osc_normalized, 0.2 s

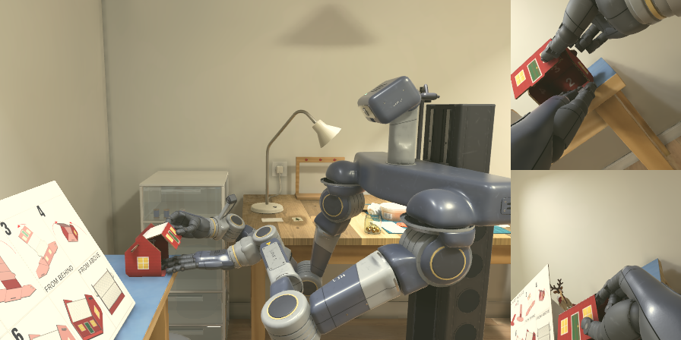R 559 -197 909, 40 91 -4, 85 -36 39, 5, tips 18 32 124, 15 62 125, 6 43 73, -10 41 65, -21 39 59. L 515 -162 763, 47 -10 -88, -86 17 -48, 29, tips 55 -104 74, 26 -143 98, 4 -153 102, -18 -144 98, -40 -123 85. Base. Camera 563 859 1231, -20 -97 -15, -98 21 0

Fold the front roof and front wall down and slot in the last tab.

[0.003, 0.000, 0.010, 0.078, 0.202, 0.017, 0.87, 0.000, 0.000, 0.000, 0.000, 0.000, 0.000, 0.000, 0.000, 0.000, 0.000, 0.000, 0.000, 0.000, 0.000, 0.000, 0.000, 0.000, 0.000, 0.000, 0.000, 0.000, 0.70, 0.000, 0.000, 0.000, 0.006, -0.009, -0.016, 0.000, 0.000, 0.000, -0.001, -0.014, -0.009, 0.000, 0.000, 0.000, 0.000, 0.000, 0.000]
